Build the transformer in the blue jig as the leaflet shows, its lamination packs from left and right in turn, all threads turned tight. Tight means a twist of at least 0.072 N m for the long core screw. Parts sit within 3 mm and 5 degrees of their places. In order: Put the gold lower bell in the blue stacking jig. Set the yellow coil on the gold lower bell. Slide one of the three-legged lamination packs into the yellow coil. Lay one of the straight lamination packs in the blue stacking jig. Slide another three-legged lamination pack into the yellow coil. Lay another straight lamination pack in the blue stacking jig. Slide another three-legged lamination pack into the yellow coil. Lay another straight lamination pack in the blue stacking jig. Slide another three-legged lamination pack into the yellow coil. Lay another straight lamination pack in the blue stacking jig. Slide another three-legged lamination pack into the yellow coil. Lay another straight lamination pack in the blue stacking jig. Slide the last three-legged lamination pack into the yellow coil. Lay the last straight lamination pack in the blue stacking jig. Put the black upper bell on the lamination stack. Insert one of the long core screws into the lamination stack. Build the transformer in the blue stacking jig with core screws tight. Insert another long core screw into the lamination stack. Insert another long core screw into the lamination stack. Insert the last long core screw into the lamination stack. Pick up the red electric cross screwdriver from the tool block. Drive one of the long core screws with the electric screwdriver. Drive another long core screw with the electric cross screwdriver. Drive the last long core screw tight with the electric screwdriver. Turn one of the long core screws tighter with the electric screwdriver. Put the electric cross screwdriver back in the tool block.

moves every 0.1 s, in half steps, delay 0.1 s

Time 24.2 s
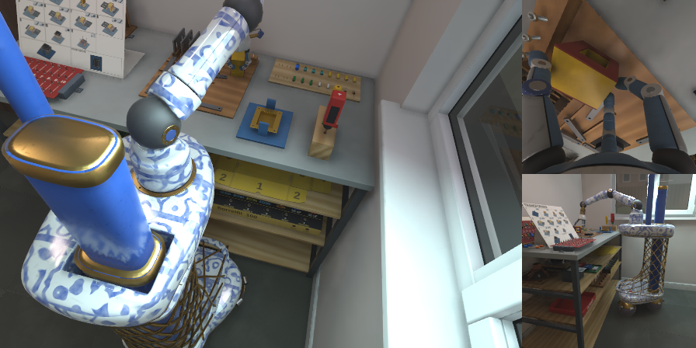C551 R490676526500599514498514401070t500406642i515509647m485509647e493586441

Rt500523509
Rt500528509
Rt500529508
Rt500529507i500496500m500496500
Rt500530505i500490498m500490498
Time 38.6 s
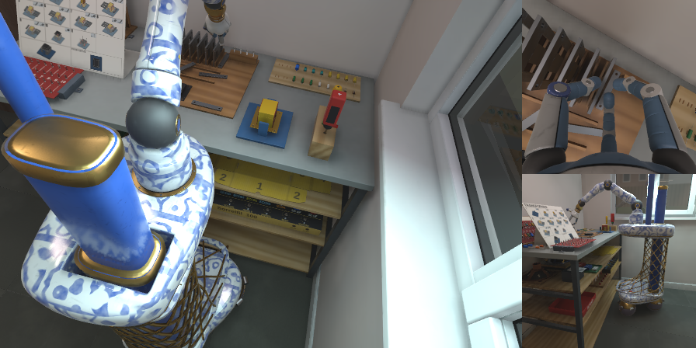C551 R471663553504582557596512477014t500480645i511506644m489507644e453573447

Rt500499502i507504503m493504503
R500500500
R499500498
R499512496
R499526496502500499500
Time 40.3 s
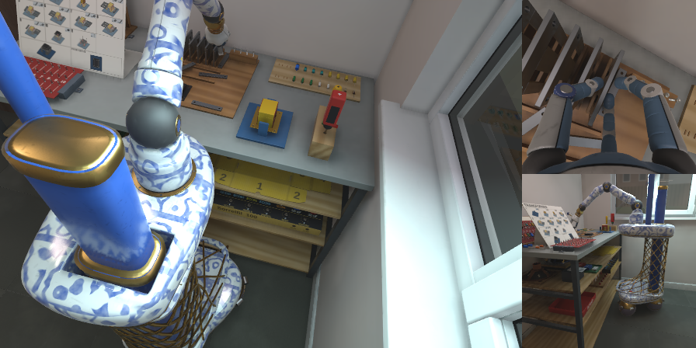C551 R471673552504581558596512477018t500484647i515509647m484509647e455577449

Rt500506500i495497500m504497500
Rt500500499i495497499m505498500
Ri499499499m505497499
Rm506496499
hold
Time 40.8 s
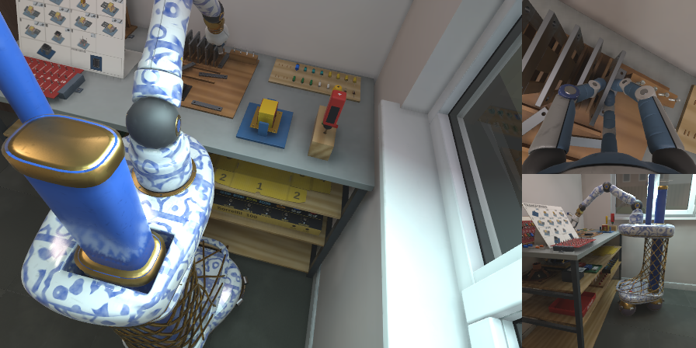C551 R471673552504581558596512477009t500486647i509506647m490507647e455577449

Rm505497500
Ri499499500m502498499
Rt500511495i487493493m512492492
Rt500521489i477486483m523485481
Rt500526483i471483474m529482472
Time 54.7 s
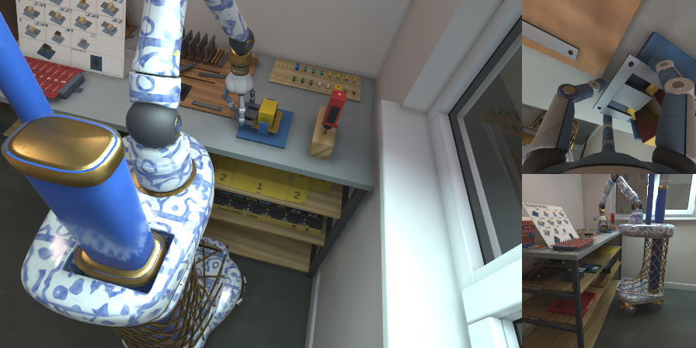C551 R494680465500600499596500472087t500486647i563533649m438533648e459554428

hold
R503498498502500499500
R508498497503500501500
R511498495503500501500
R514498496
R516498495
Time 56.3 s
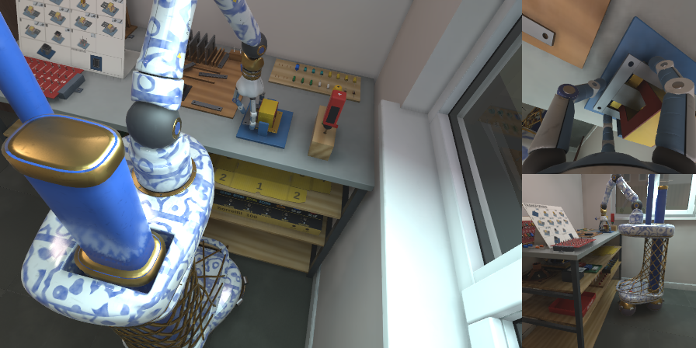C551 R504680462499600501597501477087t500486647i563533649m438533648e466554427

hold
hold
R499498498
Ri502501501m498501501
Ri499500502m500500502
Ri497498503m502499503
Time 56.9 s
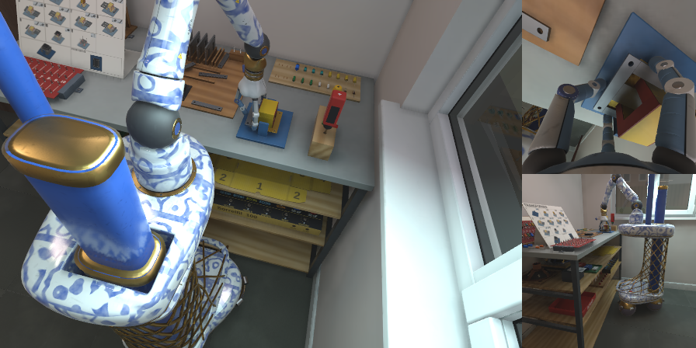C551 R504680462499600501597501477090t500486647i564533649m436534649e466554427

Ri498499502m501499502
Ri501501500m498502500
Ri506505498m492505497
R500502500i510508496m491506496
Ri506505497m495504498
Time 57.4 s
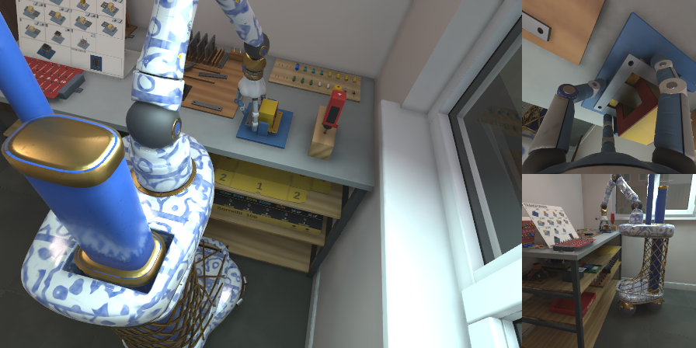C551 R504680461499600501597501477099t500486647i570537649m430537648e466554427

Ri501502498m500502499
Ri500502499
Ri498501499
hold
Ri498501499m500501499
Ri498501499
R489500502i499502499
R476502507i500503500
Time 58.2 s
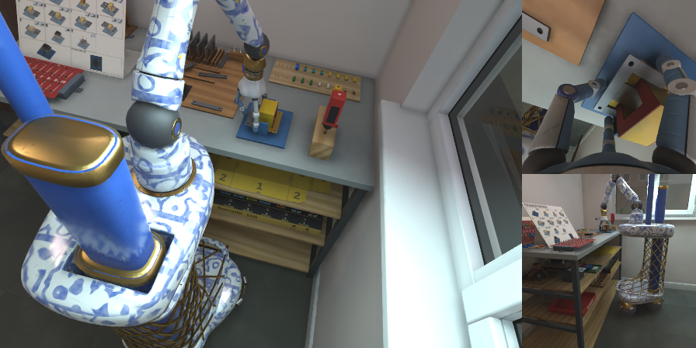C551 R504680462499600501597501477099t500486647i568539647m431540647e466554427

R458502509i502501500
R449502510499500498500
R453502509
R465502509
R482502505
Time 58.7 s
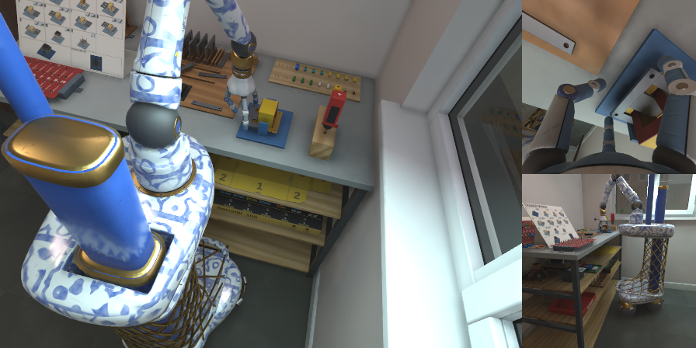C551 R494681464500600500597500477101t500486647i570541646m430540647e460554428

hold
hold
hold
Ri494496501m506497501
Ri489493503m510494503
Ri489493503m510494503
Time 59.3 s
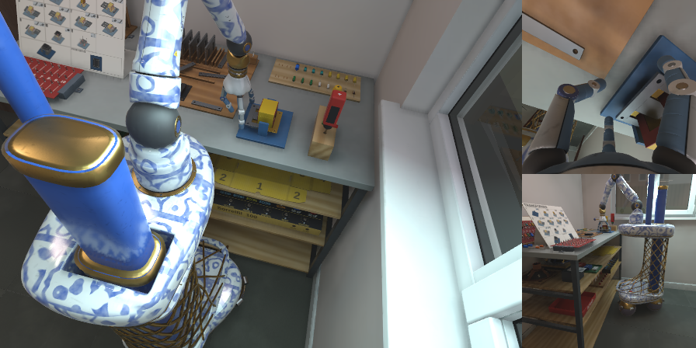C551 R492681464500600500597500477095t500486647i566539647m434538647e459554428

Ri490494502m509495502
Ri492495500m507496500
Ri494496500m505497500
Ri494497499m505497499
Ri494497499m505497499
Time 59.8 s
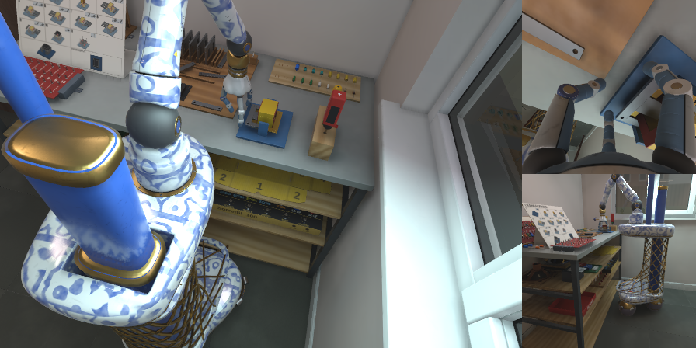C551 R492681464500600500597500477076t500486647i553530649m446531649e459554428

Ri495497499m505497499
Ri495497499m505497499
Ri496497499m505497499
Ri497498499m505497499
R502500499m503498499
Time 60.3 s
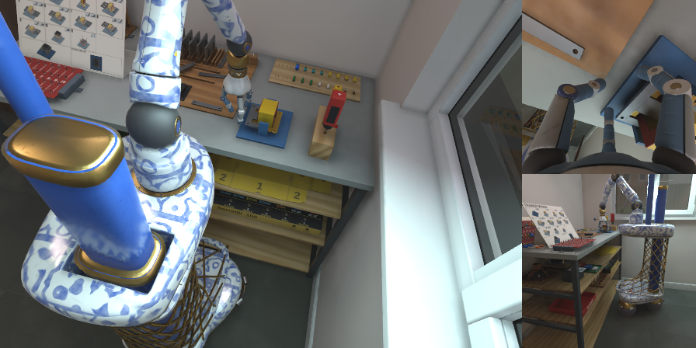C551 R492681464500600500597500477062t500486647i544525647m455526647e459554428

R512500497500498500500
R522500493
R529500493
R529500493
R526500495i500501500m500501500
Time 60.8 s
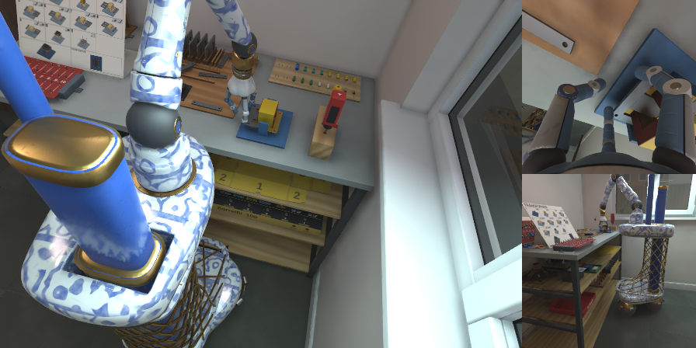C551 R497681463500600500598500478060t500486647i544524647m456524647e462554428

R518500495i500502500m500502500
R512498497i500503499m500503499
Ri500504499m500504499
R500500500
Ri500503500
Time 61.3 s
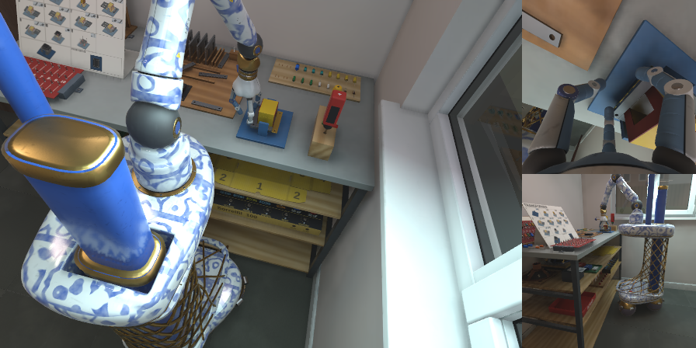C551 R500681462500600500598500478061t500486647i543526646m457526646e464554428

R500498500i500501500m500502500
R498482501m500499500
R494468502498498501500t500499500i500499500
R488464501498492501500t500494500i503500500m497500500
R485470503497486502500t500483500i508503500m492504500
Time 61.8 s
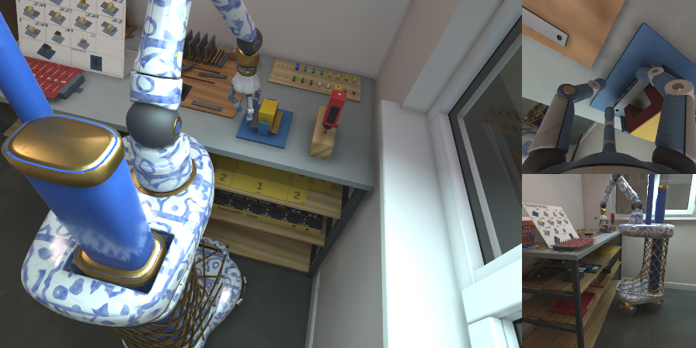C551 R498676463500600500598500480063t500484647i544527646m456526646e462552425

R477482505495472503500t500476500i512506500m488506500
R466494506492458506500t500470500i515508500m485508500
R455500508490444507500t500472499i515509500m485508500
R447500511490436507500t500476499i516509500m485509500
R446500512489432509500t500480500i515509497m485509497
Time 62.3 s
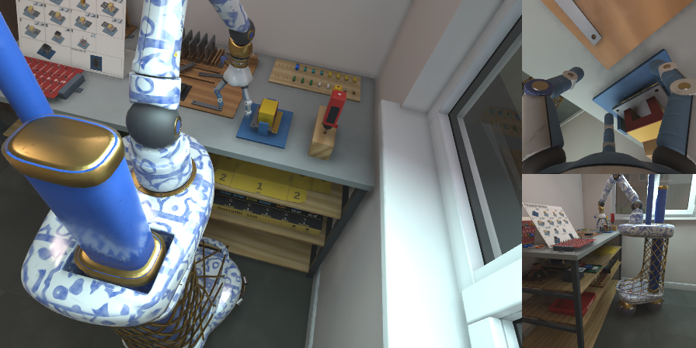C551 R489674464497600492598505520123t500444646i566538646m435538646e459551424

R444500510488430510500t500486500i511506497m489506497
R446502509489432512500t500492500i505502498m495503498
R446502509491432515500i500500501m499500500
R447500511492434517500i497498502m502499502
R446500509490434518500i496498502m503498502
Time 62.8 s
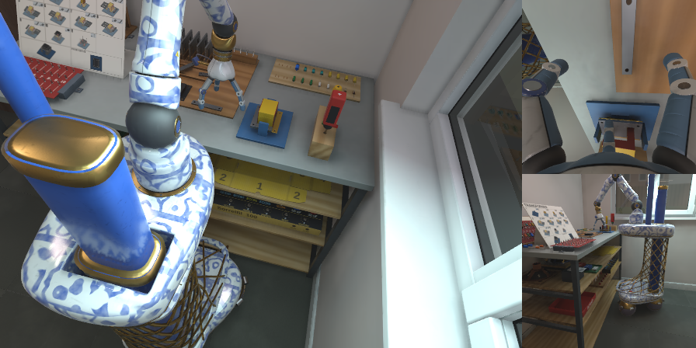C551 R476674466494598481571517568142t500429647i575543644m425543644e458553427

R449502510492438517500i496498502m504498502
R453502509492444517500i496498501m505497501
R464500507494458513500i496498501m505497501
R474500505497470509500i496498500m504498500
R487500502i496498500m503498500
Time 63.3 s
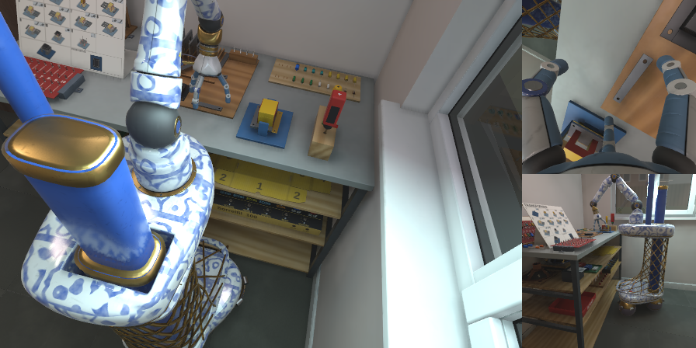C551 R464674468493596472526529592135t500429647i568539647m433539647e458556431

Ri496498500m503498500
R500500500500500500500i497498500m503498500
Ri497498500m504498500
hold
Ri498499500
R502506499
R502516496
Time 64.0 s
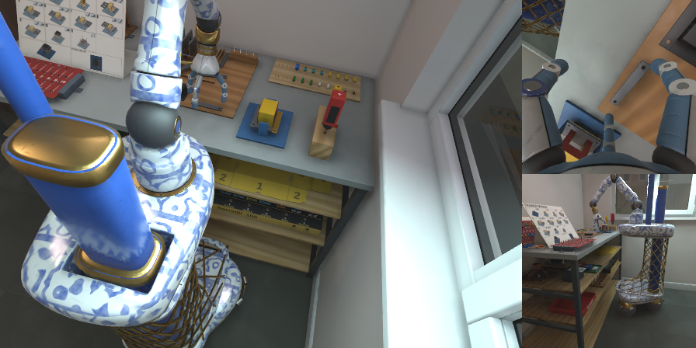C551 R464674469493596471524530592126t500429647i562536647m439536647e458556431

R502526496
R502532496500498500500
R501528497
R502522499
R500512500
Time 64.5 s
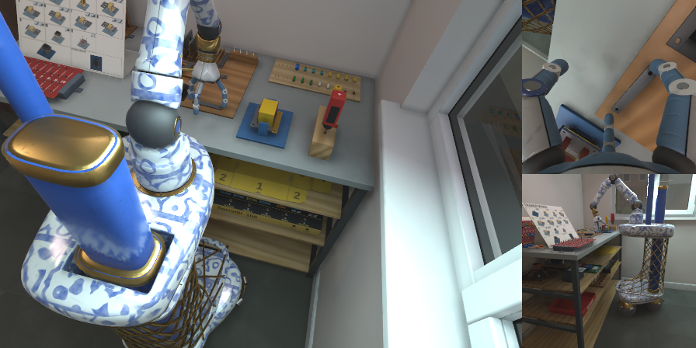C551 R464681468493595471523530593126t500429647i561536647m439536647e459559435

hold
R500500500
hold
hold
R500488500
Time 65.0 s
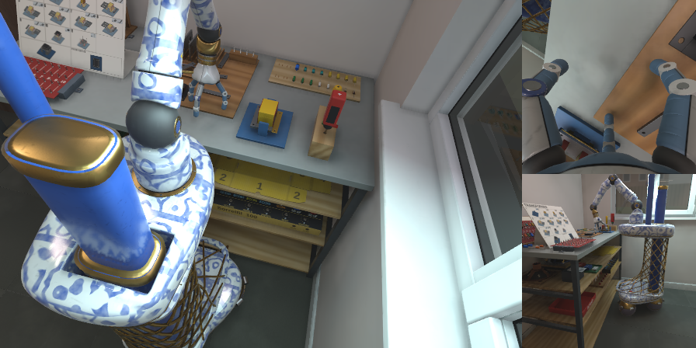C551 R464682468493596471523530593126t500429647i561536647m439536647e459560435

R500474500
R500464500
R500462500
R500470500
hold
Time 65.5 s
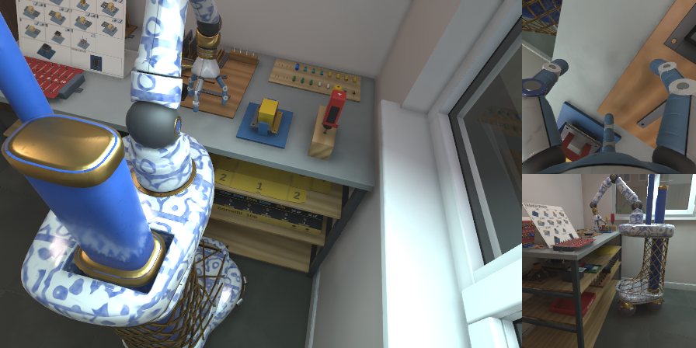C551 R464675468493596472523529593126t500429647i561536647m439536647e458556431

hold
hold
R502500503
R507500517
R513500537
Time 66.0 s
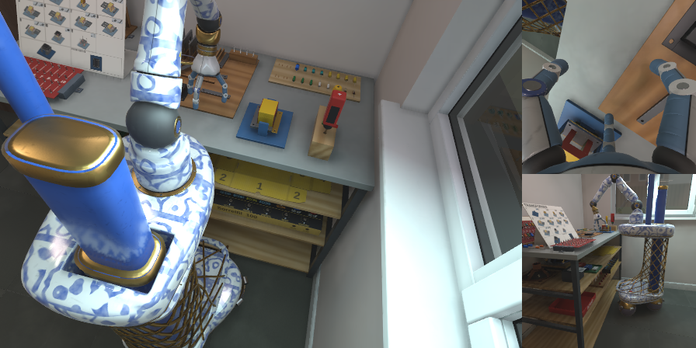C551 R464674468493596471523530593126t500429647i561536647m439536647e458556431

R520500563
R527500578
R526502572
R520502552
R510500527
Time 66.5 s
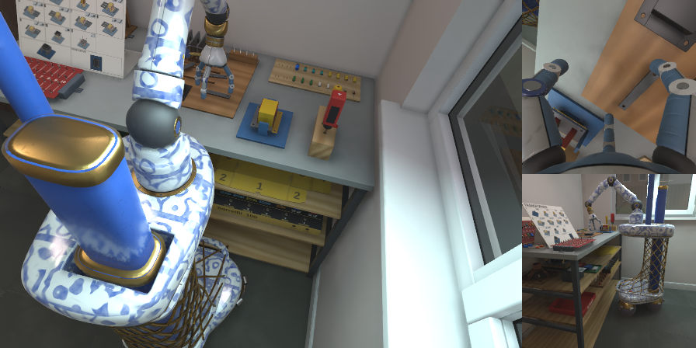C551 R470674484493595471523530592126t500429647i561536647m439536647e461566440

hold
hold
hold
hold
hold
R498510501
